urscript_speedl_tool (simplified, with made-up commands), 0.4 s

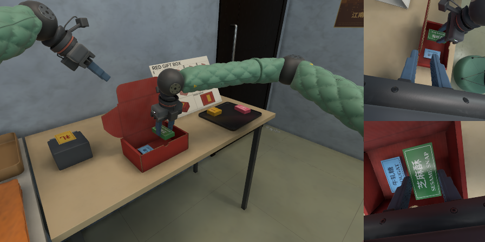R -74 390 683, -17 97 20, 76 0 65, 47. L -252 163 636, 49 76 42, 65 0 -76, 23. Base. Camera 485, -1 46 89, 100 2 0

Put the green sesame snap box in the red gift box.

right: speedl(in_tool([-0.033, 0.002, 0.111, 0.01, 0.01, 0.00]), a=5)
right: rq_move(173)
left: speedl(in_tool([0.000, 0.000, 0.000, 0.00, 0.00, 0.00]), a=5)
left: rq_move(201)
set_base([0.000, 0.000, 0.000])
